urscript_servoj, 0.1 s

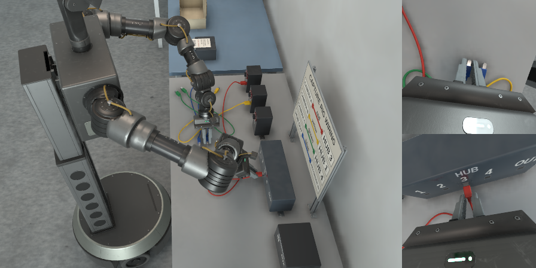R joints 76 47 -113 103 -40 -53 -29, 575 -369 827, 60 -21 -77, -33 -94 0, 15. L joints 81 -7 -123 76 -33 7 -107, 461 -122 801, -10 -42 -90, -97 23 0, 13. Torso joints 775. Base. Camera 68 -1086 2139, 22 59 -78, 94 -35 0
servoj([1.3234, 0.8242, -1.9715, 1.7961, -0.7063, -0.9301, -0.5037]) # right
rq_move(221) # right
servoj([1.4156, -0.1208, -2.1474, 1.3215, -0.5704, 0.1214, -1.8738]) # left
rq_move(225) # left
set_torso([0.775])
set_base([0.000, 0.000, 0.0000])

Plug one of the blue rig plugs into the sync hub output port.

servoj([1.3236, 0.8215, -1.9730, 1.7826, -0.6913, -0.9249, -0.5180]) # right
rq_move(255) # right
servoj([1.4147, -0.1219, -2.1479, 1.3170, -0.5704, 0.1248, -1.8750]) # left
rq_move(255) # left
